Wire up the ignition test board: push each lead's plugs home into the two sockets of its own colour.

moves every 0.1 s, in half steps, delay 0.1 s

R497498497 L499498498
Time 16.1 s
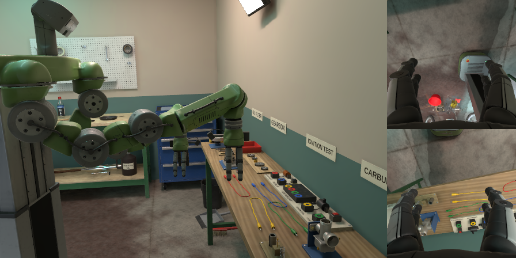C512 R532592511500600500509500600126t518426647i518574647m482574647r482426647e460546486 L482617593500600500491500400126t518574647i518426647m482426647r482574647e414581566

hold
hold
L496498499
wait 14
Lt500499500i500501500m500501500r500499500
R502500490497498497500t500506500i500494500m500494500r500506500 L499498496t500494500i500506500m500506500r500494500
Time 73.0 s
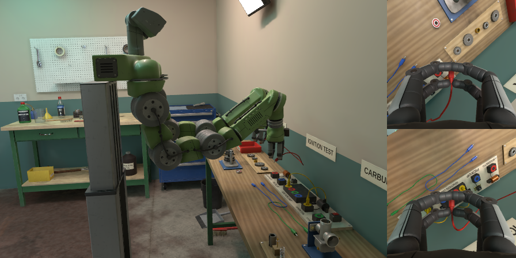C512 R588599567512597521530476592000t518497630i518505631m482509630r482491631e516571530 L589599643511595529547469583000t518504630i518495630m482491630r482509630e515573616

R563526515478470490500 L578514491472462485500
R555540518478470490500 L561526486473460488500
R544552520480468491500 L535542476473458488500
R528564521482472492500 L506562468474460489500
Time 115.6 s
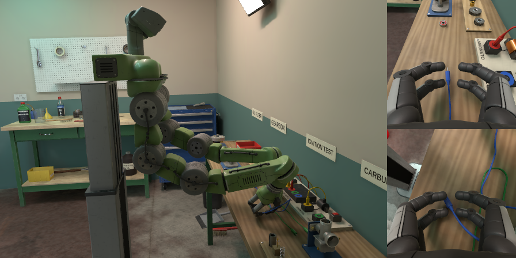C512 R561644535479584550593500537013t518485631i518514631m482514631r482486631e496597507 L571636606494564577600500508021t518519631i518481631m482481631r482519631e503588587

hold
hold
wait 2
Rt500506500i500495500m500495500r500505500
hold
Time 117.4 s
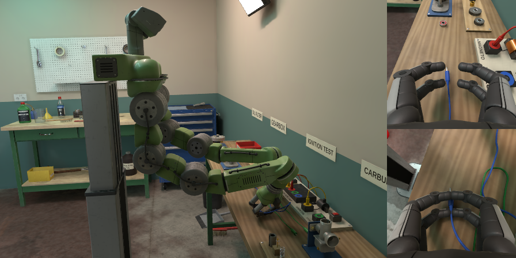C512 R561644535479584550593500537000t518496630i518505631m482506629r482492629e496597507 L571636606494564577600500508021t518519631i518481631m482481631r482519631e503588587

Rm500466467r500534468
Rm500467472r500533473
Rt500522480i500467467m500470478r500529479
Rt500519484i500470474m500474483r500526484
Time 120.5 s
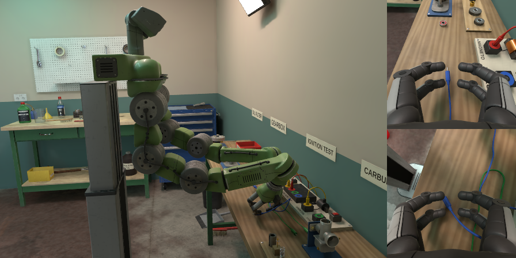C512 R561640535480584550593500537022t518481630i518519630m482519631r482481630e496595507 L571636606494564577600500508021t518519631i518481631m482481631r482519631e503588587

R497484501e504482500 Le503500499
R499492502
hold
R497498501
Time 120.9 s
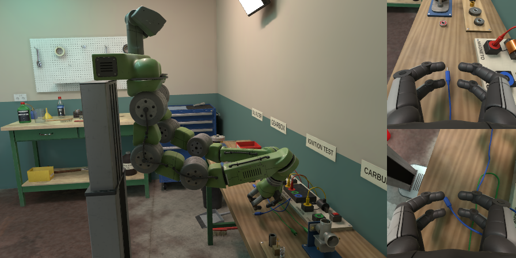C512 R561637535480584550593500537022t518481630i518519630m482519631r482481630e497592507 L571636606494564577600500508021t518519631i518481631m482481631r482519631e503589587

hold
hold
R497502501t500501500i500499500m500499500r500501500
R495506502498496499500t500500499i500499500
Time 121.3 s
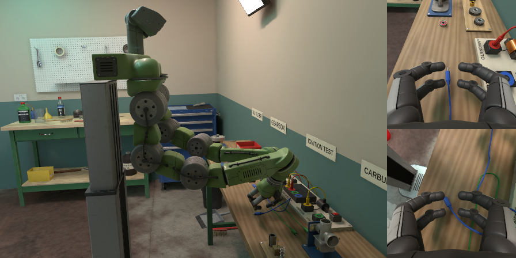C512 R561637535480584550593500537022t518481630i518519630m482519631r482481630e497592507 L571636606494564577600500508021t518519631i518481631m482481631r482519631e503589587

R495510502499490497500t500507497i500490495m500489495r500511495
R495512502499484497500t500502500i500498500m500498500r500502500
R495514502498480499500t500503499i500495498m500495498r500505498
R495514502498478499500t500511494i500483491m500483490r500517491
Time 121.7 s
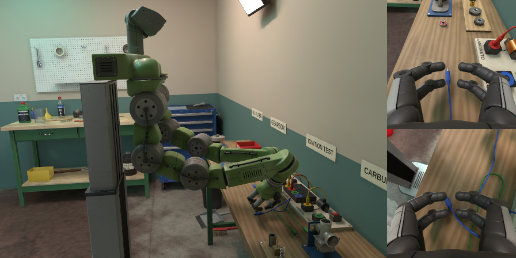C512 R560639535476585547589500545013t518485629i518514628m482514629r482486629e498592508 L571636606494564577600500508021t518519631i518481631m482481631r482519631e503589587

R493514501498482499500t500499500i500499500m500499500r500501500
R496512500498488499500t500507497i500489495m500489495r500511495
R496510500t500495504i500509506m500508505r500492505
R497506501i500508505
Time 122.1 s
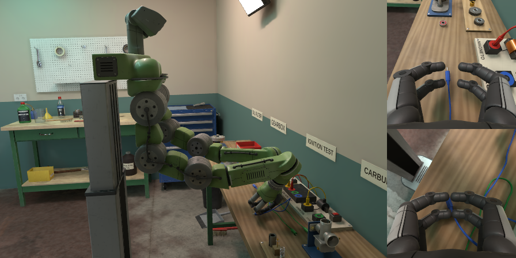C512 R559643535471585544583500555000t518491627i518505625m482506626r482494626e500593509 L571636606494564577600500508021t518519631i518481631m482481631r482519631e503589587

Rt500495504
hold
hold
hold
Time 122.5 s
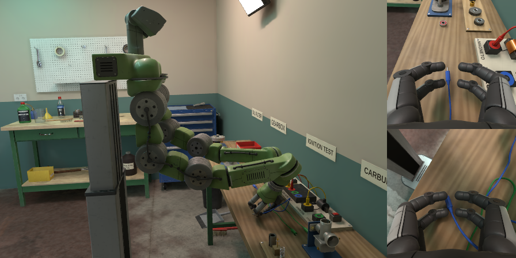C512 R559643535471585543583500555012t518486631i518514630m482514630r482486630e500593509 L571636606494564577600500508021t518519631i518481631m482481631r482519631e503589587

hold
R497502501
hold
R497502501
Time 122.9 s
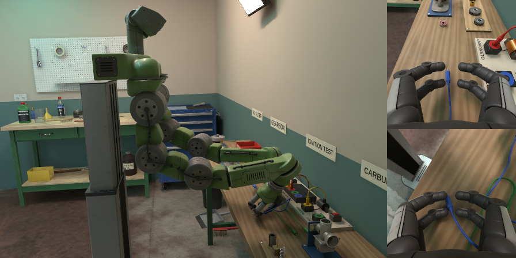C512 R559644535471585543583500555013t518486631i518514631m482514630r482486630e500593509 L571636606494564577600500508021t518519631i518481631m482481631r482519631e503589587

hold
hold
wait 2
Rt500507499i500495500m500495500r500505500
hold
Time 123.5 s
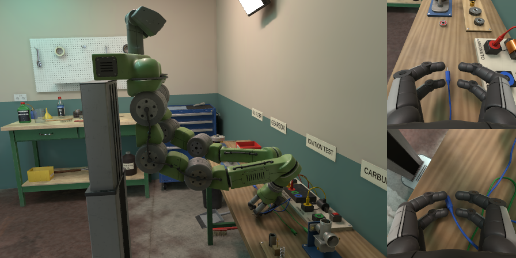C512 R559644535471585543583500555013t518486631i518514631m482514630r482486630e500594509 L571636606494564577600500508021t518519631i518481631m482481631r482519631e503589587

Rt500506500i500495500r500505500
Rt500503500i500495500m500495500r500500499
Rt500503500i500495500m500495500r500499500
Rt500503500i500495500m500501500
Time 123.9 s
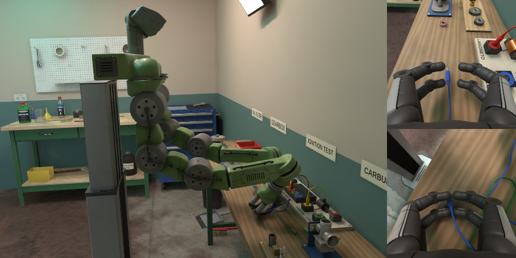C512 R559644535471585543583500555000t518493631i518508631m482509631r482489631e500594509 L571636606494564577600500508021t518519631i518481631m482481631r482519631e503589587

Rt500504500i500495500m500502500
Rt500504500i500494500
Rt500505499i500493499
Rt500504497i500493496m500495498r500505498
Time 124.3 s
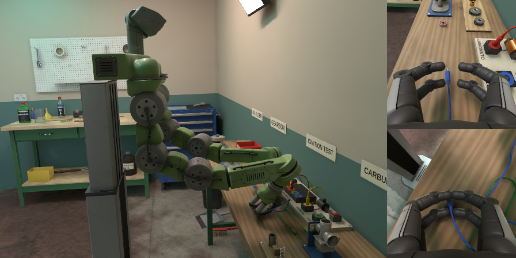C512 R559644535471585543583500555000t518495632i518507633m482510631r482488631e500593509 L571636606494564577600500508021t518519631i518481631m482481631r482519631e503589587

Rt500512490i500481485m500482489r500518489
Rt500515487i500477480m500479485r500521486
Rt500523479i500467467m500470473r500530474
Rt500525476i500464461m500467467r500533468
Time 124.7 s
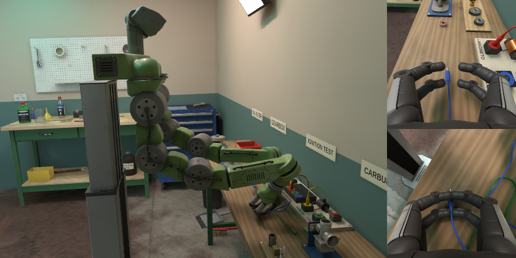C512 R559644535471585543583500555000t518496631i518505631m482507629r482492629e500594509 L571636606494564577600500508021t518519631i518481631m482481631r482519631e503589587

Rm500468468r500532469
Rt500523478i500465464m500471474r500529474
Rt500521482i500468471m500475480r500525480
Rt500519484i500470474m500477482r500523482
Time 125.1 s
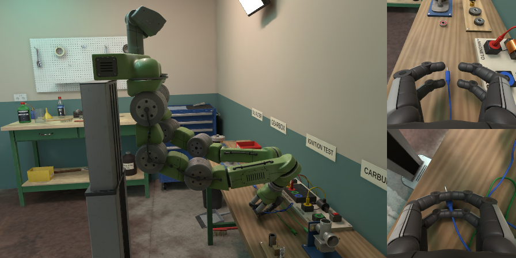C512 R559644535471585543583500555000t518496630i518505631m482504627r482494627e500594509 L571636606494564577600500508021t518519631i518481631m482481631r482519631e503589587

Rt500517486i500473477m500480485r500521485
Rt500505493i500488489m500492494r500509494
Rt500490499i500506497m500509501r500493501
Rt500485502i500514500m500515503r500487503
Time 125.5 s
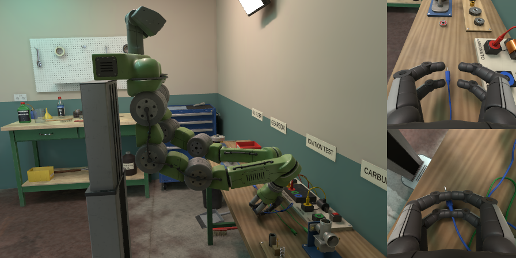C512 R559644535471585543583500555000t518495630i518505630m482505628r482494628e500594509 L571636606494564577600500508021t518519631i518481631m482481631r482519631e503589587

Rt500487503m500516503r500485503
Rt500493501m500510502r500491502
Rm500503501
hold
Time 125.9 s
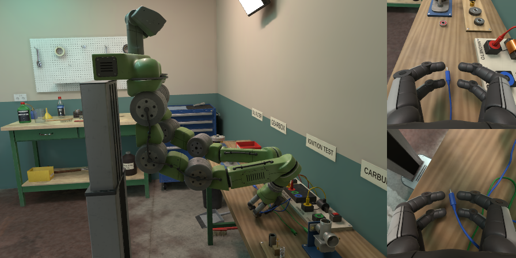C512 R559644535471585543583500555021t518481631i518518631m482519630r482481631e500593509 L571636606494564577600500508021t518519631i518481631m482481631r482519631e503589587

hold
hold
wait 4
R497494501
R497486501
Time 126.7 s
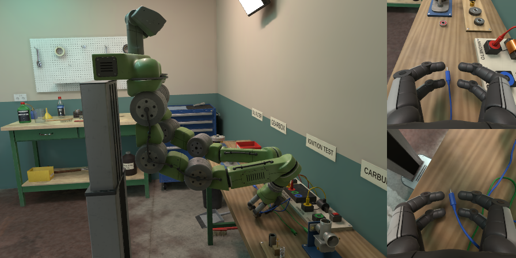C512 R559644535471585543583500555022t518481631i518519631m482519631r482481631e500593509 L571636606494564577600500508021t518519631i518481631m482481631r482519631e503589587

R497478501
R497470501
R497470501
R497478501
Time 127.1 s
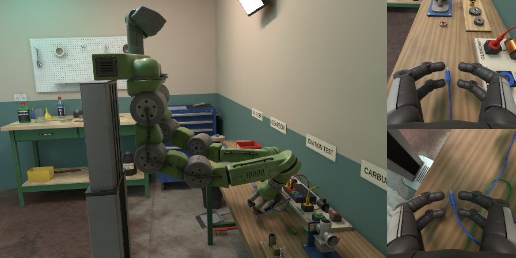C512 R559639535471585543584500555022t518481631i518519631m482519631r482481631e500590509 L571636606494564577600500508021t518519631i518481631m482481631r482519631e503589587

R499488502
R499494502
hold
hold
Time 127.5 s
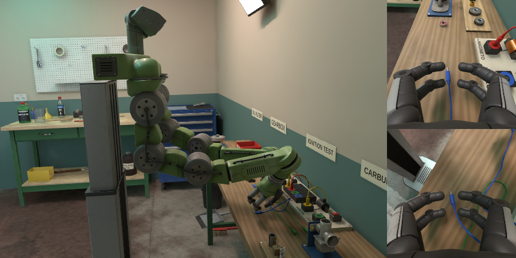C512 R559637535471585543583500555022t518481631i518519631m482519631r482481631e500589509 L571636606494564577600500508021t518519631i518481631m482481631r482519631e503589587

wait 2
R498502504t500504500i500496500m500496500r500505500
R499506506501504498500t500508497i500489495m500490495r500510495
R500512509499512497500t500503500i500498500m500498500r500502500e491510500
R500518511498518499500t500504498i500493497m500493497r500506497
